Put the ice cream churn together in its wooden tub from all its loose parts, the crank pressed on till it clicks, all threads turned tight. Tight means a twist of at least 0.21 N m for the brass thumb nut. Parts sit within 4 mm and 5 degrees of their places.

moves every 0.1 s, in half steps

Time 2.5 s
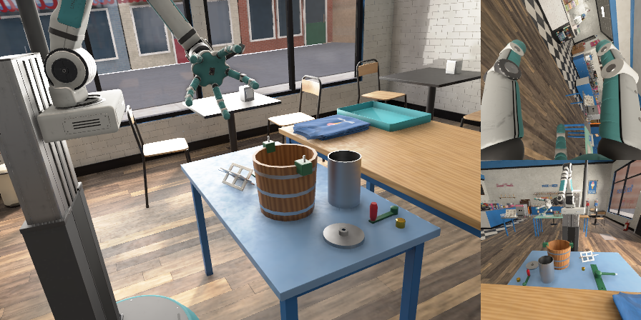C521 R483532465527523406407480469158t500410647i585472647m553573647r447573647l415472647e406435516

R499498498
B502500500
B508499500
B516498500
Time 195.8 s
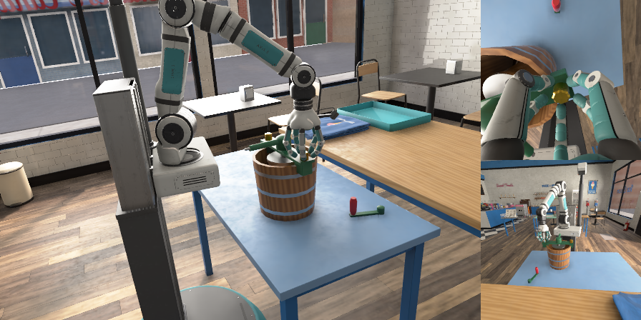C521 R542602517500600501421500439044t500470647i528490646m518523646r482525646l470491647e456485519

R521454500500496494500l501500500
R544464501498490485500
R570500502498482472500
R591534504497478461500
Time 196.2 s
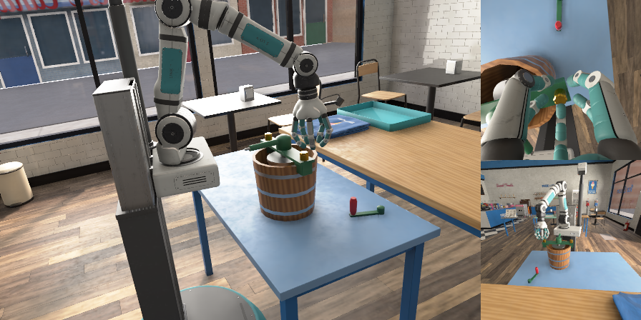C521 R552596518511599500426508433044t500470647i528491647m518524646r483525647l471491647e455485519

R597552504495478455500
R597558504493478452500
R593562503491478453500
R591568504491478462500
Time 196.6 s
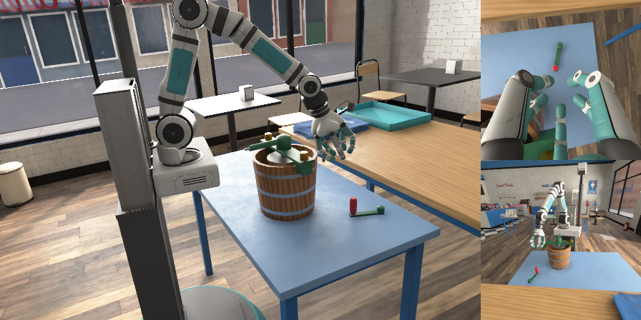C521 R574608519543590500444526421044t500470647i528491647m518524646r483524647l471491647e468488520

R586574507491478489500
R582578506489478516500
R575580506491478531500
R567580507494480536500
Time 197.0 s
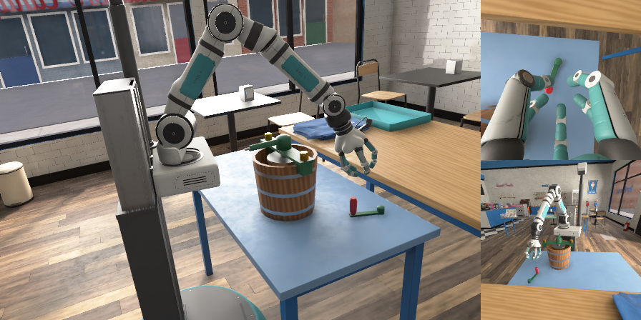C521 R592625520537593500457517411044t500470647i528491647m518524646r483524647l471491647e492500520

R558574507495482536500
R552570507496482534500
R550568507497482532500
R548570506498484527500
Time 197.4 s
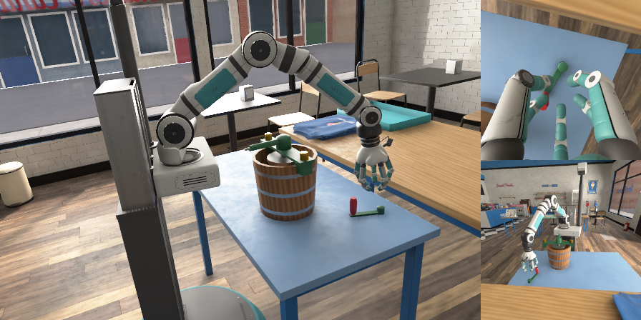C521 R604641522510600500467503406044t500470647i528491647m518524646r483524647l471491647e513521521

R543570504500486521500
R525558501501492511500
R508542500
R498518499
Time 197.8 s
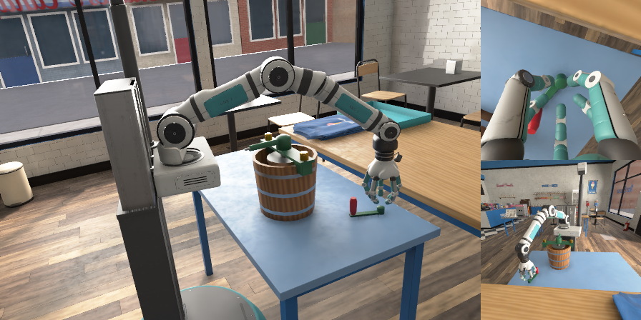C521 R610655523499600501473500404044t500470647i528491647m518524646r483524647l471491647e523539521

R498504499
hold
hold
R501516498498500499500
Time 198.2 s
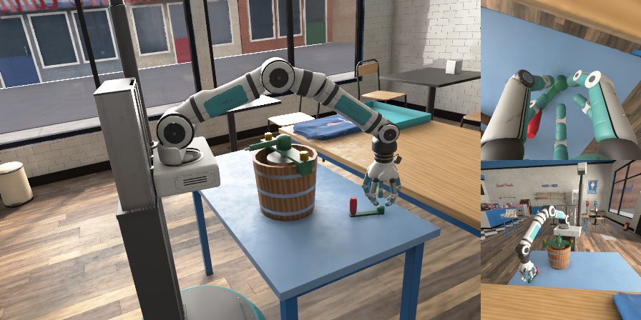C521 R610656523500600500473500404044t500470647i528491647m518524646r483524647l471491647e523539521

R501534498t500502500i498501500m499500501r501499500l502501500
R499540498t500505500i495502500m497497501r503496500l506502500
R499532498t500508500i492503500m495494500r505493500l509503500
R498518499t500510500i490503500m493491500r506491500l511503500
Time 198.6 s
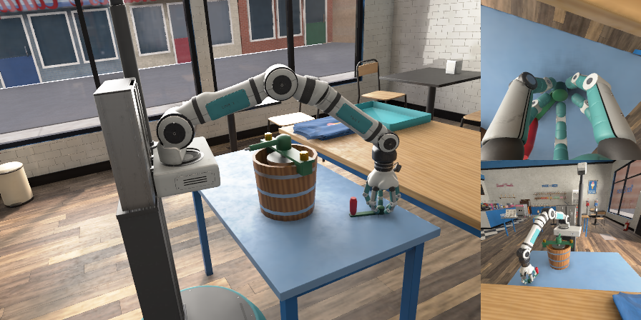C521 R610664523500600500473500404034t500475647i523492647m515521647r486520647l477493647e525544521

Rt500511500i490503500m493491500r506491500l506502500
R498498499t500505500i495502500m497495500r503495500l506502500
Rt500501500i498501499m499498499r501499499l503501499
Rt500506496i490503494m494492494r506491494l512504494
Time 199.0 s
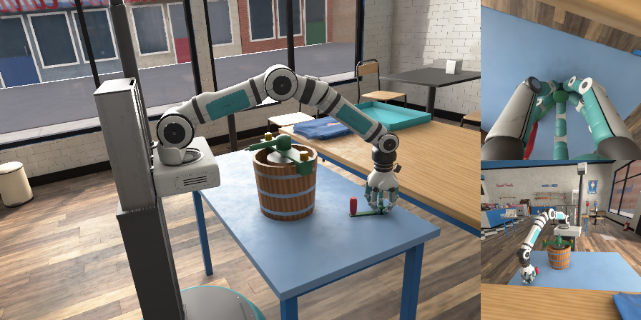C521 R610664523500600500473500404023t500481647i519494647m511515647r489516647l482494648e525545521

Rt500513492i481506488m489485488r512484488l520506488
Rt500517489i476507484m485481484r515480484l525508483
Rm486481485
Rl524507484
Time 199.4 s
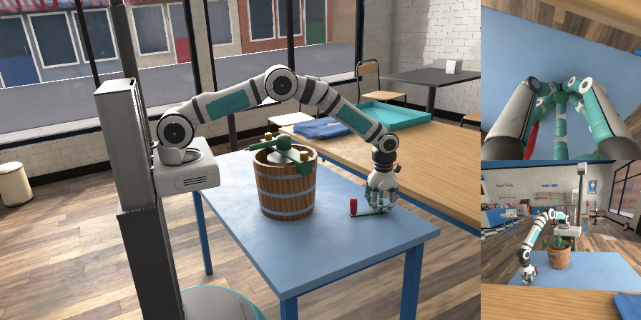C521 R610664523500600500473500404018t500483645i517494646m510514646r490514646l483495646e525545521

Rt500515491l524506484
Ri477508485
Rr514481485
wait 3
R498476501
R498454501m485483486l524505484
